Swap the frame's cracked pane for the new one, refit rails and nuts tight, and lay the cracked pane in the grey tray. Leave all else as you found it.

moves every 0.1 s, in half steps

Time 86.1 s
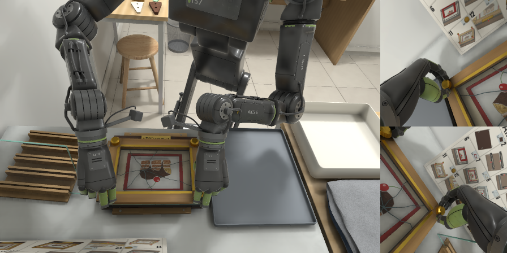C548 R456647323485599493538499408019t516530624i523566625m506563625r490541557l478541551e425590419 L513646326500600500500500600019t514470624i524436625m506436625r490459557l478459552e576624387

R502498500502568502500t500497500i500505500m500505500 L500500502500568500500t500504500i500495500m500495500
R502498500502588500500t500497500i500502500 L502498502500588500500t501506500i500495500m500494500r500500502l500500502
R500498500500604502500i500498500m500502500 L502496502500602500500t501504500m500496500r500499505l500500503
R500496500500614502500t499505500i501493500m500496500r500500509l501499508 L500496502500610502500t501494500i500505500m500504500r500500508l501501507
R500496502500610502500t499505500i501492500 L500496502500608502500t500494500i500505500m500504500
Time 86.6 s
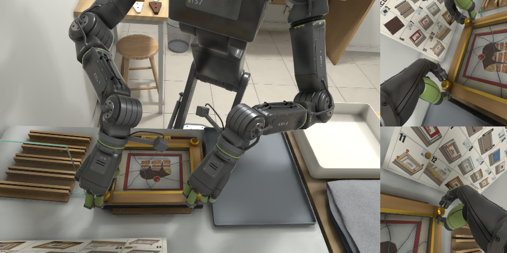C548 R456647323485599506467500406026t516527624i523568625m506567625r491540557l478540552e439594411 L513647326501600500567499575030t515476624i524431625m506430625r490459561l478460555e594617380

R499498504500600502500t499500500i500497500m500495500e599478444 L502496500500600502500t500494500i500505500m500504500
R499496504500564502500t501501499i500499500m500499500 L500496500500562502500t500496500i500505500m500504500
R497496505500518502500t502506499l500500499 L498496500500516502500t500501500i500504500m500504500
R497498505500464500500t502511497i499497499m500497498r499500497l500500497e460500514 L499500504500464500500t500498499i500502499m500499500
R497500505500420500500m500496498 L499500506500422500500t500493498i499503499m500500499r500500499l500500499
